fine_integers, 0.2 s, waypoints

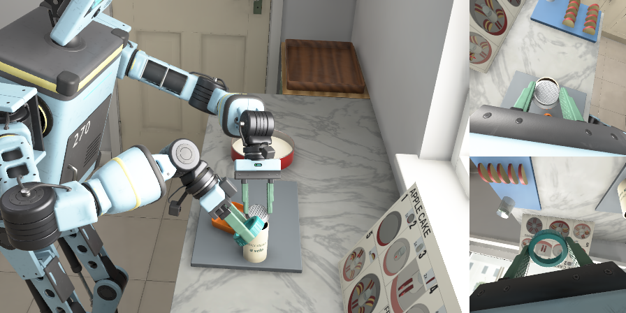R 587 -296 245, 72 -6 -69, -26 90 -35, 68. L 574 -91 154, 17 -55 -82, -96 -28 -1, 47. Camera 775 -1301 1045, -18 84 -52, 97 23 3
58675,-29630,24514,-4869,22964,-2947,6810,57444,-9101,15369,21574,-16152,6901,4697

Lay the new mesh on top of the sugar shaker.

58665,-29563,24519,-4877,22962,-2945,5761,57664,-9943,14780,21689,-16266,6774,4266
